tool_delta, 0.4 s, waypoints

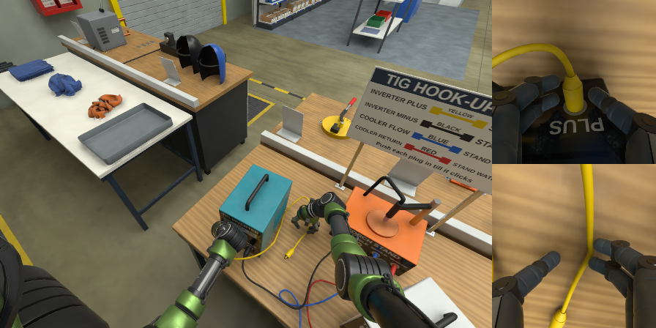R 261 952 473, 3 100 -1, 95 -3 -31, 34, tips 0 -24 146, 12 30 147, -12 24 147. L -75 910 395, 10 98 17, -75 -4 66, 32, tips 0 25 145, 12 -24 147, -12 -24 146. Base. Camera 978, 0 74 67, 100 0 0

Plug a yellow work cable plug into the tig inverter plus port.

R499501484500500500496t500500500i500492500m500499500 L501500491500500500501t500501500i500500500m500500501 B500500500
